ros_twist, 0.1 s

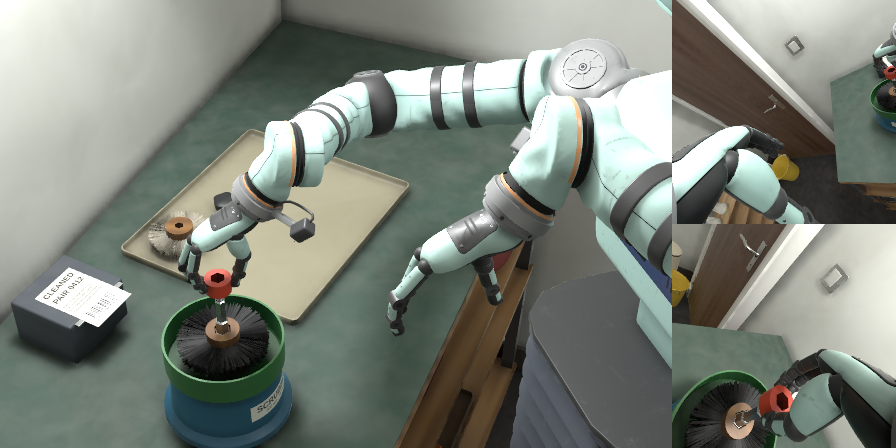R 565 -186 233, 2 -1 -100, 99 -12 2, 26, tips 13 20 104, 18 58 105, 4 59 105. L 407 136 445, 0 0 -100, -100 0 0, 81, tips 13 10 103, 18 -89 104, 3 -90 105. Base. Camera 721 784 1147, -23 -73 -64, -95 30 0

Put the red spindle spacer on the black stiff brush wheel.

right_twist: {linear: {x: 0.005, y: -0.003, z: -0.113}, angular: {x: 0.00, y: 0.00, z: 0.00}}
right_gripper: {position: 0.011}
right_thumb: {thumb_x: 0.000, thumb_y: 0.000, thumb_z: 0.000}
right_index: {index_x: 0.000, index_y: 0.000, index_z: 0.000}
right_middle: {middle_x: 0.000, middle_y: 0.000, middle_z: 0.000}
left_twist: {linear: {x: 0.000, y: 0.000, z: 0.000}, angular: {x: 0.00, y: 0.00, z: 0.00}}
left_gripper: {position: 0.081}
left_thumb: {thumb_x: 0.000, thumb_y: 0.000, thumb_z: 0.000}
left_index: {index_x: 0.000, index_y: 0.000, index_z: 0.000}
left_middle: {middle_x: 0.000, middle_y: 0.000, middle_z: 0.000}
cmd_vel: {linear: {x: 0.000, y: 0.000}, angular: {z: 0.00}}
